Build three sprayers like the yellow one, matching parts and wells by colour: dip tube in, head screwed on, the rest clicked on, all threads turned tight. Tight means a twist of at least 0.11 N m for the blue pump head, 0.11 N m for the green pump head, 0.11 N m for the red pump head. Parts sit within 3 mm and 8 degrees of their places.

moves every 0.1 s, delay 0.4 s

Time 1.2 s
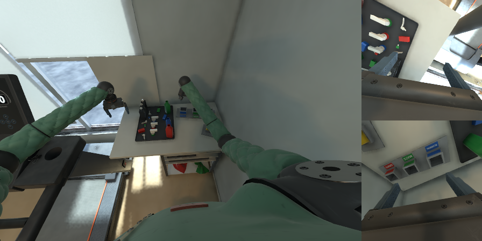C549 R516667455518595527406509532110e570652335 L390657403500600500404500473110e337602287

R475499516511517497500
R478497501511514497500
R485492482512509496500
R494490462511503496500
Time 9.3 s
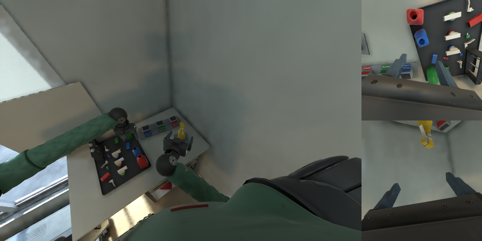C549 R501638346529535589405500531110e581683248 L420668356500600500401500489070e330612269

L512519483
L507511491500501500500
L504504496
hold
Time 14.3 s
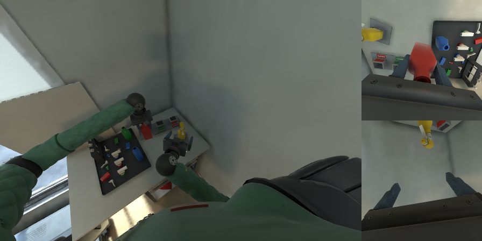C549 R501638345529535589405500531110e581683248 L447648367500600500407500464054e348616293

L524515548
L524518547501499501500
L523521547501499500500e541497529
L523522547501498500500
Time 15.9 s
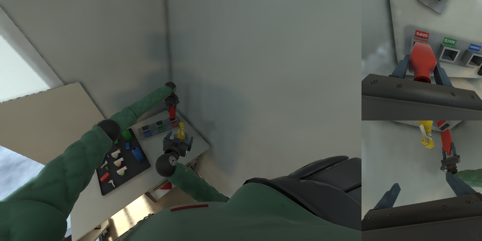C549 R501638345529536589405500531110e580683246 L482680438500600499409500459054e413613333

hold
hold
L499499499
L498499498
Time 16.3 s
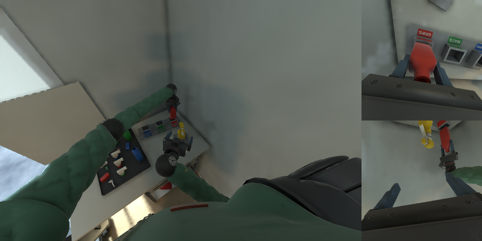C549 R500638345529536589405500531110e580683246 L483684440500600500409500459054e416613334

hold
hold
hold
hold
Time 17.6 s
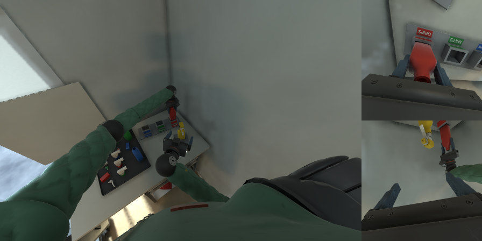C549 R501638345529536589405500531110e580683247 L482688440500600501409500458054e416614333

L499510499
L499504499
hold
hold
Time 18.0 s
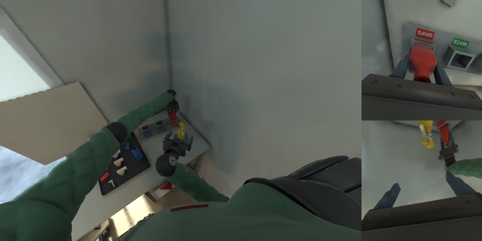C549 R500638345529536589405500531110e580683247 L482697440500600500409500458054e420618332

L500499498500500501517
hold
hold
hold
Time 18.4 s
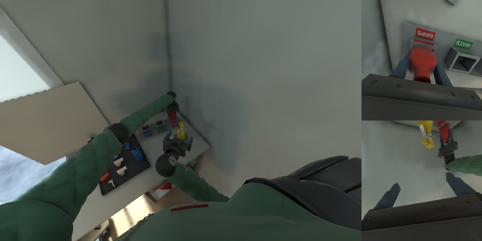C549 R500638345529536589405500531110e580683247 L482700441500600501409500458054e422618332

L499494498
L499479498
L499464498e492486506
L499455498
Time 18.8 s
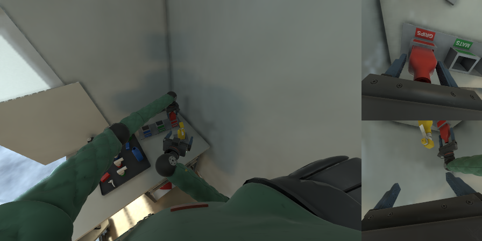C549 R500638345529536589405500531110e580683247 L482700440499600500409499458071e422618332

L496454497
L491457492
L482457487500499499460
L472461480500499499460e461493493
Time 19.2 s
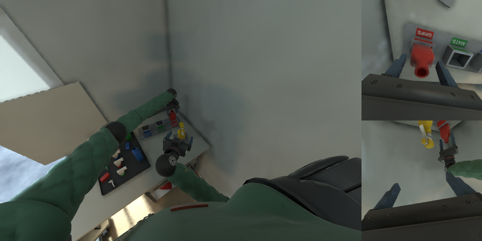C549 R500638345529536589405500531110e580683246 L482691440499600501409499458071e419617332

L463466474500499500462
L457472470499499500500
L457478468
L455482468499499500500
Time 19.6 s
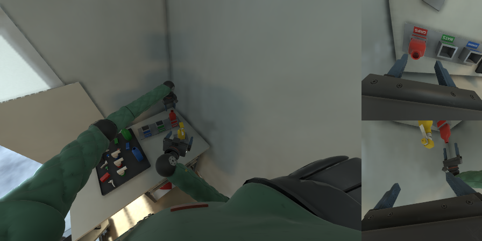C549 R500638345529536589405500531110e580683246 L477674437500600501410500457054e408612332

L454486467500499500500e455500475
L453488467e455499473
L454490467499499500500e459499473
L452492467499498500500e459500470
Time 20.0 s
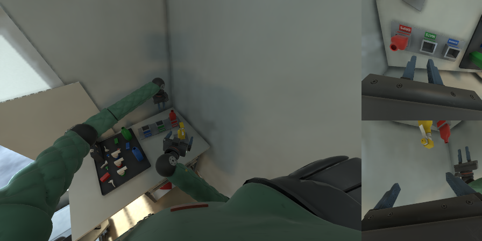C549 R501638345529536589405500531110e580683247 L461664426500600501410500456027e388612325

L453494467e461499469
L453496466e462498467
L455496467
L453497467499499500500
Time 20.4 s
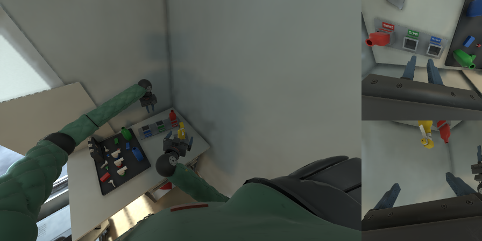C549 R501638345529536589405500531110e581683247 L442659413499600501411500455027e368612314

L455498468
L454500467500499500500
L455500468500499500500e470493463
L455502468e471491462
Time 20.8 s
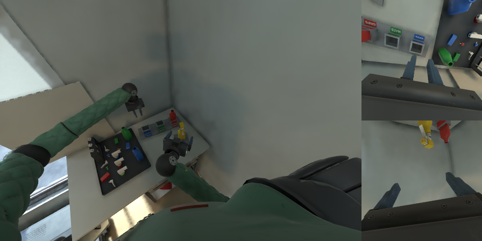C549 R501638345529535589405500531110e581683247 L422658401500600501411500454027e351611300

L456501468500499500500
L455503467500498500500
L455505467
L456505469
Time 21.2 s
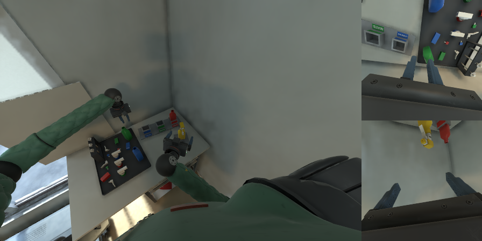C549 R501638345529535589405500531110e581683247 L403658388500600501412500453027e337609283

L454507468499499501500
L455508468e481486462
L457509468500499500500e483485463
L456511468500499500500
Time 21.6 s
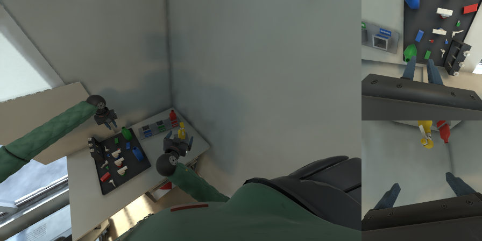C549 R501638346529535589405500531110e582683248 L384660376500600501413501451027e326606266

L458513470500499500500
L462516473
L467517477500499500500
L477519483
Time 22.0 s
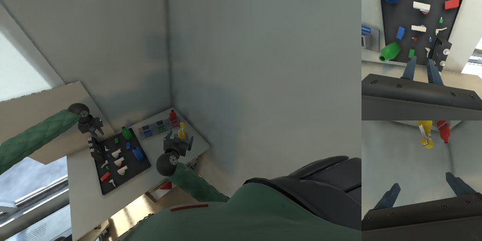C549 R501638346529535589405500531110e582683248 L365664363500600501413500450027e317600249

L485519489
L494512494
hold
hold
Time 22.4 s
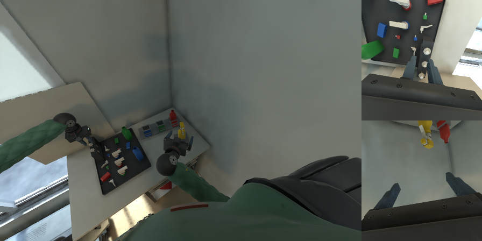C549 R502638346529535589405500531110e582683248 L350672354500600501414500449027e313595236

L502498499
hold
hold
L502499500
L503499500
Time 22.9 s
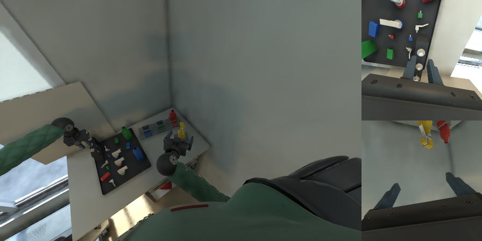C549 R502638346529535589405500531110e582683248 L347676351500600500414500449027e313595232

L503498500
hold
hold
hold
L501501500500493500500
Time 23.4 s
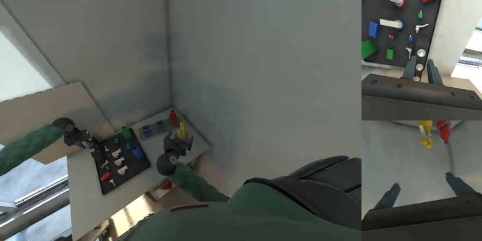C549 R502638346529535589405500531110e582683248 L347677352500600500414500449027e313596233

L501503500500487500500
L501506500500484500500
L501509500500484500500
L501516500500488500500e504508506
L501521500500493500500
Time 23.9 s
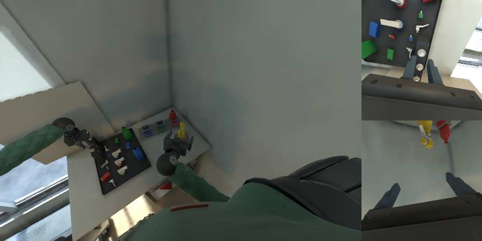C549 R502638346529535589405500531110e582683248 L347677352500600500416500446027e313596233

L501521500
L501518499
L501510499
hold
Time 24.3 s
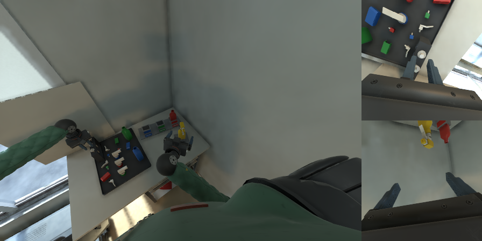C549 R502638346529535589405500531110e582683248 L347681352500600500428500430027e314599233

hold
L501497499500500501482
hold
L501498500
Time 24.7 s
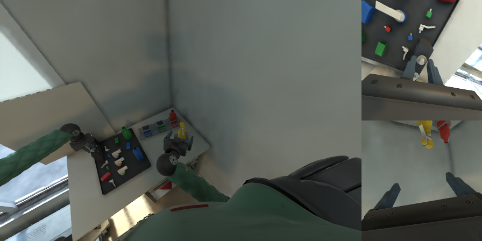C549 R502638346529535589405500531110e582683248 L347690352500600500430500428027e315602234

hold
hold
hold
L502481499
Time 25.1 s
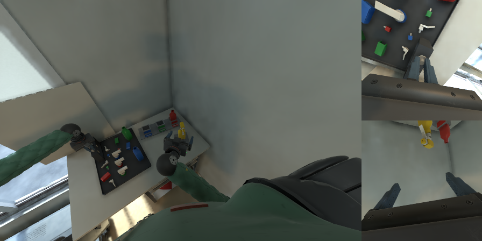C549 R502638346529535589405500531110e582683248 L347689352499600500430500428011e315602234

L502464499
L501453499
L501452499
L501451499
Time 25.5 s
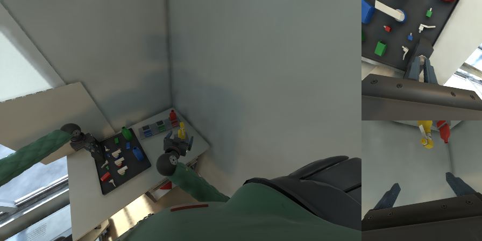C549 R502638346529535589405500531110e582683248 L347689352500600500430500428011e315602234

L502452500e494483502
L507456502
L513460508
L526466516
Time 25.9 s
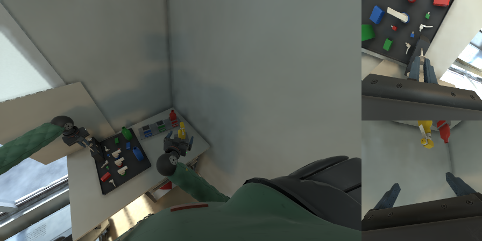C549 R502638346529535589405500531110e582683248 L347671352499600500430500428011e313596233

L537472524
L545476529
L547480530
L548484530e516513546
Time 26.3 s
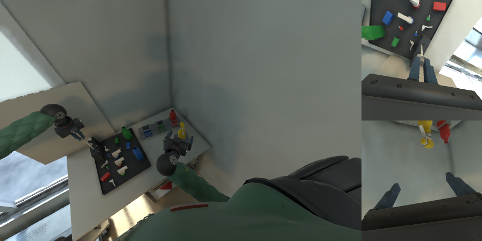C549 R502638346529535589405500531110e582683249 L350654354499600500430500428011e311590234

L548485530e518511547
L547487530
L548488530
L547490530
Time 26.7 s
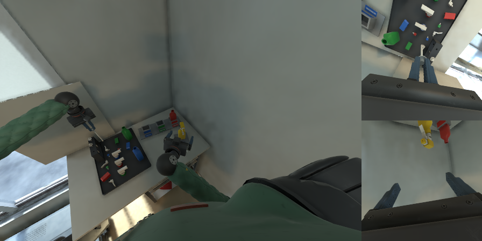C549 R502638346529536589405500531110e582683248 L368645365499600500430500428011e315595249

L548490531
L547491531e528507546
L549492531e530505547
L548492531e531504545
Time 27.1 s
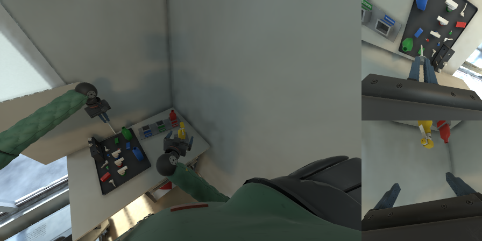C549 R501638346529535589405500531110e582683248 L387641378499600500430499428011e323599267

L549493530e534505544
L548493531e536503543
L548495530e538502542
L549495531e539501541
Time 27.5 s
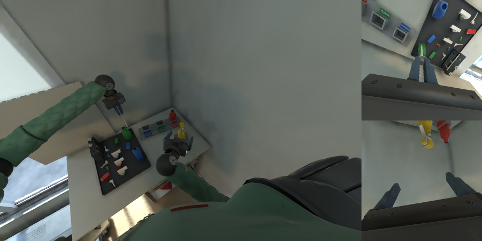C549 R501638345529535589405500531110e581683247 L406638390499600500430499428011e335602285

L548496531e541500540
L548497531e542499538
L548497531501500500500e544498537
L549499530e545497535
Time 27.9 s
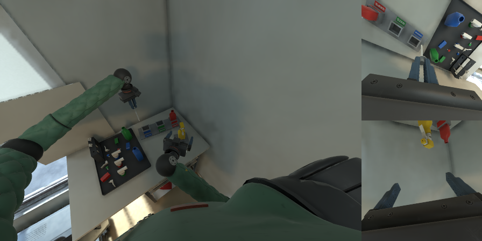C549 R501638345529535589405500531110e581683247 L425637403499600500430499429011e349603302

L550499531e548496534
L548500531e549494532
L547502530e550494530
L547504530e553494529
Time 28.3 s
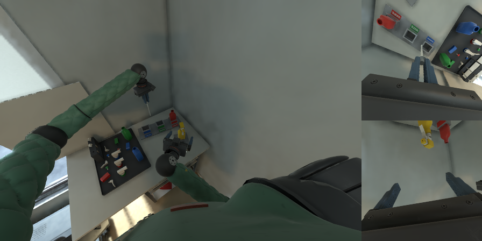C549 R501638345529536589405500531110e581683247 L444636415499600500430499428011e365603316

L545506529e553493526
L541509527e551494522
L534512522e545496517
L525516516e536500511
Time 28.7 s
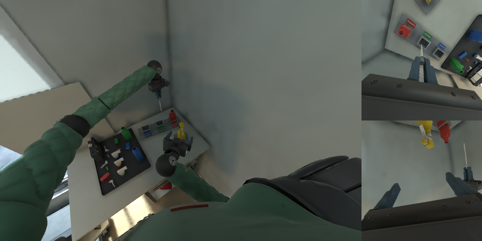C549 R501638345529536589405500531110e580683247 L464637428499600500430499428011e383600329

L516517510e527502507
L506512504e516502503
hold
hold
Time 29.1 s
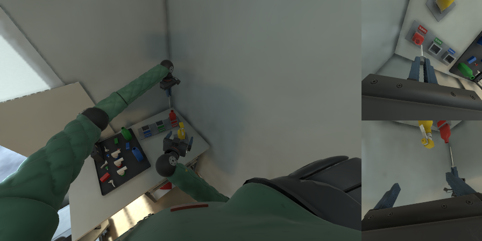C549 R501638345529536589405500531110e580683246 L480642438499600500430499428011e402598337

hold
L500498498
hold
L499498498
